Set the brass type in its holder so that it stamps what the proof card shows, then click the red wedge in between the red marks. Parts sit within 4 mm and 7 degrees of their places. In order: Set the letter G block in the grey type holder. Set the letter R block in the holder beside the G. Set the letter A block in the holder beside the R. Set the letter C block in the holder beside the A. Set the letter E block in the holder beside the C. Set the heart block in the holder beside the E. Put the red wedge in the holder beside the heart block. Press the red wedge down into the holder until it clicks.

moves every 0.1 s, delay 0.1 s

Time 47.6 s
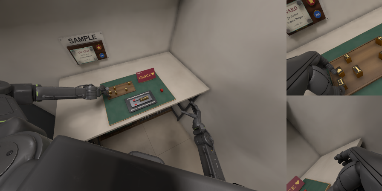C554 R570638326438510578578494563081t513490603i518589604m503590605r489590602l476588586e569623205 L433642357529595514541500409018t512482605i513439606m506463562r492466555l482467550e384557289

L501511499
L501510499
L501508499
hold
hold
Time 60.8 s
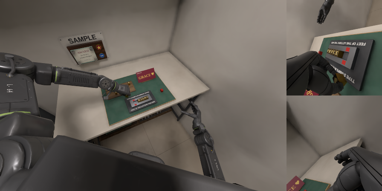C554 R570638326438510578578494563081t513490603i518589604m503590605r489590602l476588586e568623205 L469637349502595531400500507008t513474604i512445605m506462553r491464547l482465543e397549306

L524499487500551499500e516530511
L527498487500554498500e527521519
L526498488500550498500
L523500489500543499500
L518502491500536500500
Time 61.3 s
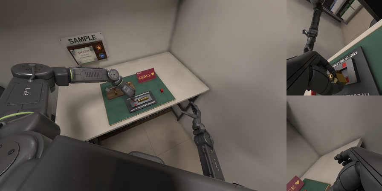C554 R570638326438510578578494563081t513490603i518589604m503590605r489590602l476588586e568623205 L479638344522595522428501570008t513474604i512445605m506462553r491464547l482465543e404560310

L514506493500529500500
L511507495501522500500
L508507496501515500500
L504505497501509500500e512501506
hold
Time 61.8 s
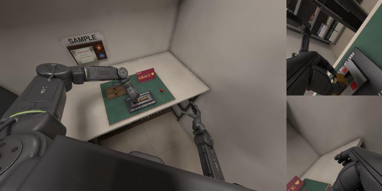C554 R570638326438510578578494563081t513490603i518589604m503590605r489590602l476588586e568623205 L485640342529595513459500591008t513474604i512445605m506462553r491464547l482465543e415564316

L500500499
hold
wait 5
L499500499
L500502500
L500503501
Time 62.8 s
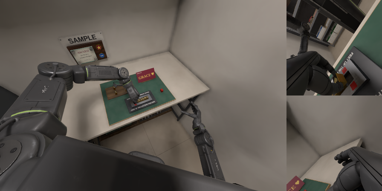C554 R570638326438510578578494563081t513490603i518589604m503590605r489590602l476588586e568623205 L485641342529595512461500592008t513474604i512445605m506462553r491464547l482465543e416564317

L500504501
L500504500
L501505499
L501505499t500490497
L501505500
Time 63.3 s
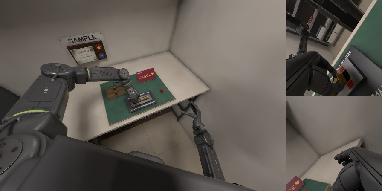C554 R570638326438510578578494563081t513490603i518589604m503590605r489590602l476588586e568623205 L485643342529595512461500592008t513474604i512445605m506462553r491464547l482465543e417565317

L501504500
hold
L501501499
hold
hold
